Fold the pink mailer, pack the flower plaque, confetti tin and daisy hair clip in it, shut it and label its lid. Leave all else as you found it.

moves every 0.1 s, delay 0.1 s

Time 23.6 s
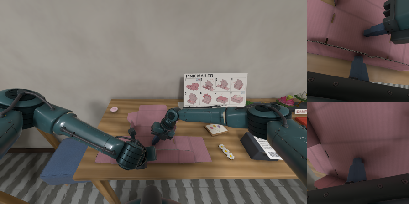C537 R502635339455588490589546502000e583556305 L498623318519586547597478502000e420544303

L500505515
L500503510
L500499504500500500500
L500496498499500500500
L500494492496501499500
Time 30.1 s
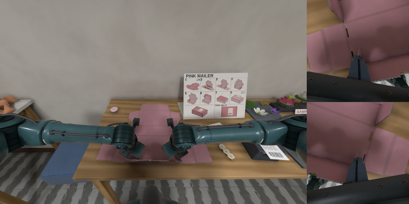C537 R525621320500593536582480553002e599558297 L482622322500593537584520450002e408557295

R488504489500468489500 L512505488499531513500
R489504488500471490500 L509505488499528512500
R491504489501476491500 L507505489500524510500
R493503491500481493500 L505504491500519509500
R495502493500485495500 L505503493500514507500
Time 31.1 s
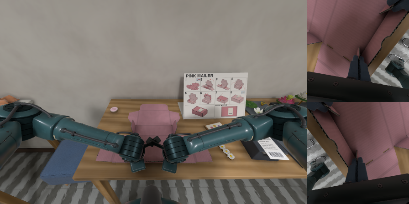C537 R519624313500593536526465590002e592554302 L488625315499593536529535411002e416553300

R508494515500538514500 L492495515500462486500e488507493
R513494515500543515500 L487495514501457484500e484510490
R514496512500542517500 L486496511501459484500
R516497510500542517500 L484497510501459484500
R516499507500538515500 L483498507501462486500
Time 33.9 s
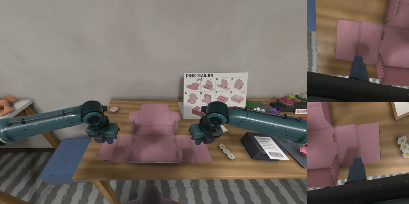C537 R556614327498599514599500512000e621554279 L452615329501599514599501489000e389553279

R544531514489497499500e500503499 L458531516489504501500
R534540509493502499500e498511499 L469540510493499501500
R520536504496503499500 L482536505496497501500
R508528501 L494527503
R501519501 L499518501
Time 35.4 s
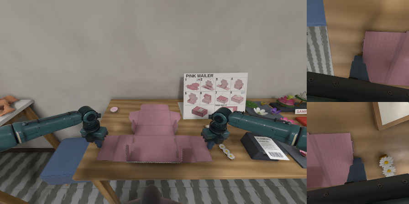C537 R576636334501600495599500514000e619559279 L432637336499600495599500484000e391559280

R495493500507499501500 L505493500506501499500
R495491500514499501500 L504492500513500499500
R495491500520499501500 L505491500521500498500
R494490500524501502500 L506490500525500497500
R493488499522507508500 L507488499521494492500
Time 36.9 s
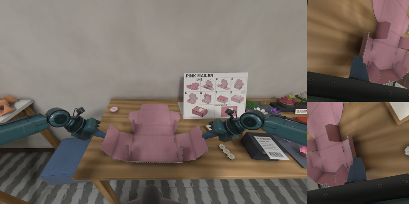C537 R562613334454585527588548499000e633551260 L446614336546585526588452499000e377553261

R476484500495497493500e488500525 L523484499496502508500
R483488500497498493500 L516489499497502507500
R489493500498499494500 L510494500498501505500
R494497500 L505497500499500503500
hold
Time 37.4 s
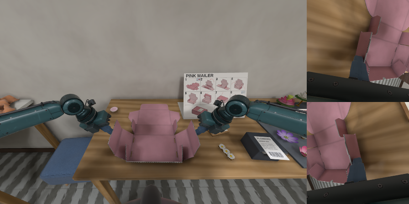C537 R553607334463591520593537499000e627550271 L455607336537591519593462499000e382551271

hold
R507503501499499499500 L492502501499501500500
R517506503498498498500 L482504502498501502500
R525509502497499497500 L475507502497500503500
R529508499496499496500 L472507500496501504500
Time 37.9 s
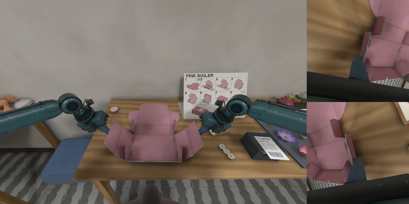C537 R558608335465592517594535500000e628550271 L449609337535592517594465499000e382551271

R527501498495499495500 L473501499496502505500
R521493499495498494500 L479493499496502506500
R511486500496497493500 L488486500496503508500
R500481502497494493540 L500481501497504507500
R483483512500484492540 L520483502498503503500
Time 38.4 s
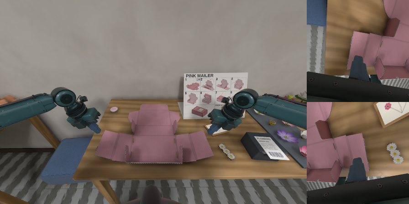C537 R568606335475596508597525502000e628549270 L439606336525596509597475498000e381549270

R468487523502474491540e471496542 L538488503498501499500e516496523
R462492527502467492540e464495545 L549494503498500497500e521498527
R464496526503464492540 L554498502498500497500
R469501522503464493540 L555502501499500497500
R474504520502464494540 L555505502499499496500
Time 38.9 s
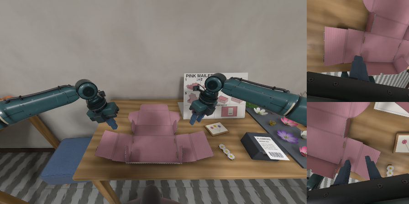C537 R551601347488599502583509555042e613547289 L463601338527596505596473497000e391548283

R476507519502463495540 L555507502499499496500
R477510519502463495537 L555509501499500496500e533507523
R479518521502463496500 L552514501498500496500e534509520
R481526522502464496500 L549521502498500495500e534515516
R485538520501470497500 L545531503499500495500e533519512
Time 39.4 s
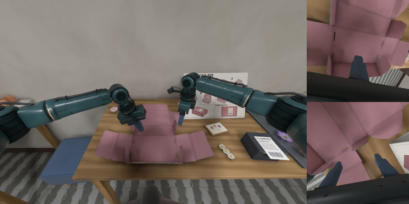C537 R538607358497600499528502596087e593548302 L493607339534594502594466499000e409552296

R490546516501477498500 L539538502499499496500
R496548509501487499500 L534541502499499496500
R499541502 L529542502500500497500
R500524500 L517538501500500498500
R501508500501500500500 L505532501
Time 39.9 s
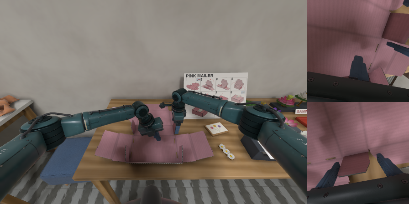C537 R534630363500600499500501600092e579558305 L512628340540592500592460500000e426565300

L499525501
L499518500
L499510500
L499510500
hold
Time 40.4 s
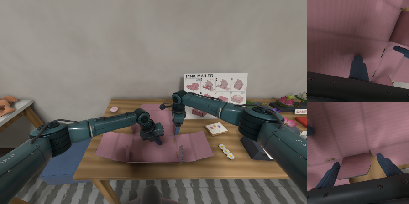C537 R535630364500600500500500600092e579560305 L513636341541591500591459500000e429570299

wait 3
R500501501
hold
hold
R498502494e504498500
R495502486e510496498
R497498487
R499494492
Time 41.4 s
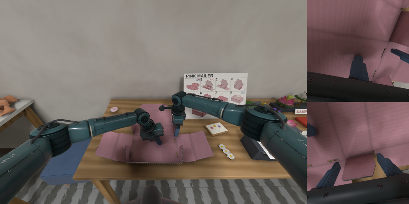C537 R533631360500600500500500600092e582559305 L513636340541591500591459500000e429570299

R500489492497500500500
R500485489494500500500
R500483484492500500500
R500483481490500500500
R500484478488500500500
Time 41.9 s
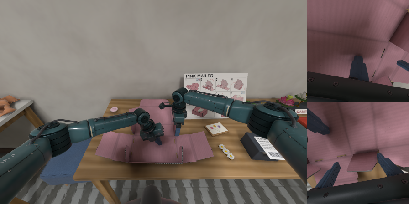C537 R534623356500600496500504600094e585555304 L513636340541591500591459500000e429570299

R499486475488499500510 L498510501
R500491471491499500500
R500495470494500500511
R500500471
R501504476497500500500
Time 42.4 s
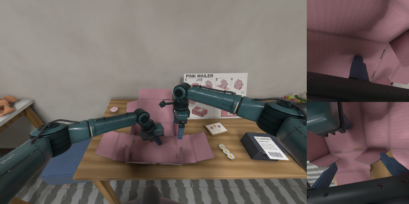C537 R534614344500599485500515599109e590553303 L513636340542591500591458500000e429570299

R501507483e507500497
R501507490
R501508494
hold
hold
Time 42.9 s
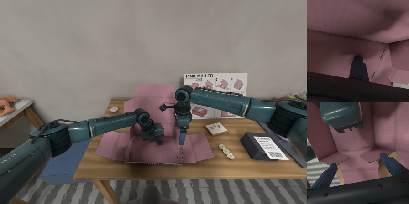C537 R534613337500599486500514599109e595552301 L513636340542591500591458499000e429570299

hold
R502507496496501500500
R503506493497503500500
R501510489502503500500
R499513487508501500481
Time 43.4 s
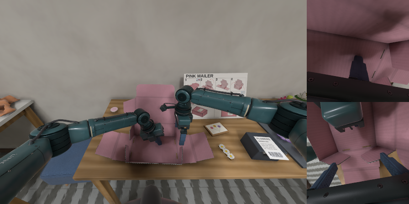C537 R534613336500599486502514599109e596552301 L513636340542591500591458500000e429570299

R499513490507501500500
R499510496503501500464
R500512498
R500513499501500500469 L498508501
R501514499503501500500 L498502501
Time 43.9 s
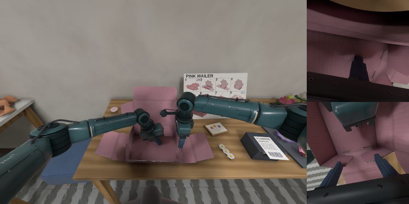C537 R534616333500600498504502600077e600553299 L513636340542591500591458500000e429570299

R501513498505501500500 L496493500500500501510
R501511497 L489477496500500500508e483485502
R501510496500500499500 L483461491
L478454488500500499500
L476453487
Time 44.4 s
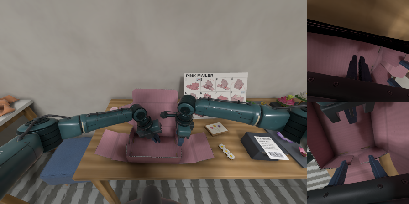C537 R534617334500600505505495600054e601553297 L509626338541591500591459500006e422565299

L469457488499501499500
L460465491499501498500
L451479496e458486477
L446492500499501498500
L444499502499501498500
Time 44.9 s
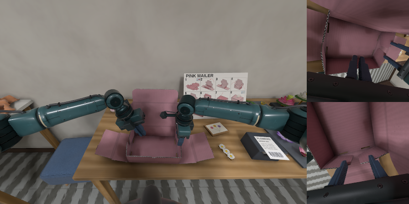C537 R534617334500600505505495600054e601553297 L489606333544590500590456499006e402555291

L443500502
L444500502500501499500
L444500502500501498500
L444501503499500498500
L445503504e483492477
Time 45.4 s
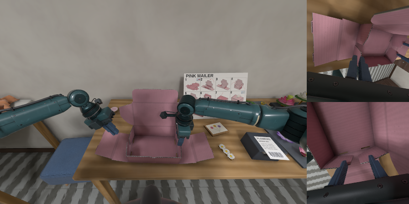C537 R534617334500600505505495600054e601553297 L457605333547588500588453498006e385554275

L449514504500500499500
L454525505500500498500
L465534505500501498500
L477536505
L496533503500500500500
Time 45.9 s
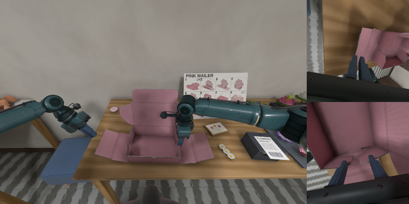C537 R534617334500600505505495600054e601553297 L431615335550587499587450498006e380554266

L511528501
L517524500
L515519500
L509511500
L503503500
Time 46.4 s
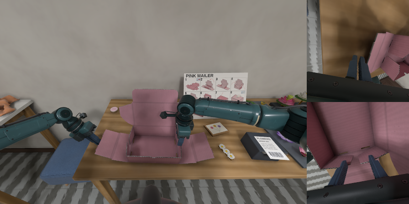C537 R534617334500600505505495600054e601553297 L434630336550586499586450498006e383561268

hold
hold
R500511497502500500500 L504496500500500500512
R500513497505501500482 L509490500500501499528
R501514496505501500500 L511478501
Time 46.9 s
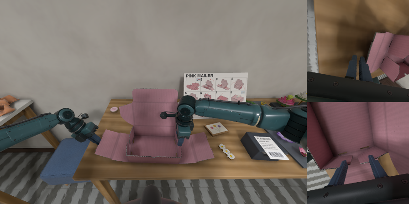C537 R534617334500600509505491599054e601553297 L436629335550586499586450497012e383561269

R500515495504500499500 L513467500500500499533e497487502
R500512497502500500500 L518468501501499498500e496487499
L523475501503498498531
L529484501506496497500
L533491501508494497528
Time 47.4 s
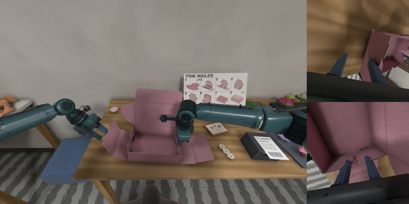C537 R534618333501599514505486599036e602554297 L446615336553585503585447497057e382556269

L533499501508494497500
L533505502509494496515
L532510501509494494500
L530512501508493493486
L529510501507493493500
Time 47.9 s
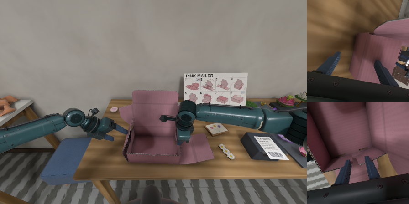C537 R533619334500599516506484599035e602554297 L464615336559577524580440498086e382559268

L528506501507494494473e505508504
L525504501506495497500
R502511498498500500500 L522501502505497499491
L514501502503498501500
L506501502
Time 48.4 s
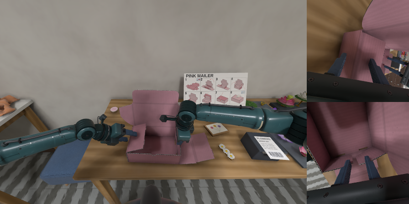C537 R534618334501599516505484599035e603554296 L477617337561569539575434497057e385563270

hold
L500502502
hold
L500502502500500501500
hold
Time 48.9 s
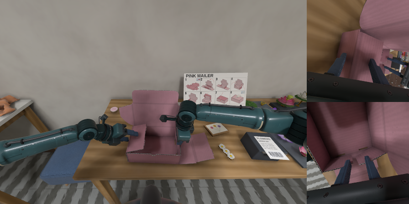C537 R534618334501599516505484598035e603554296 L478617337561569539576435497057e386564271

hold
R501511497496501500500 L505505503501499509503
R501511497493501500491 L510509504503498518504
R501511496492501501500 L510511504503498521500
R501510498493501501500 L506512502502499521496
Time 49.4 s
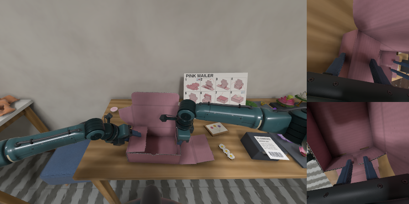C537 R534619333501599512506488599026e602554297 L480619338547577542586449497062e389565275

L504515502501500517500
L502518501500500513487
L501520501499500511500
L502520500499501510490
L500520500499501511490
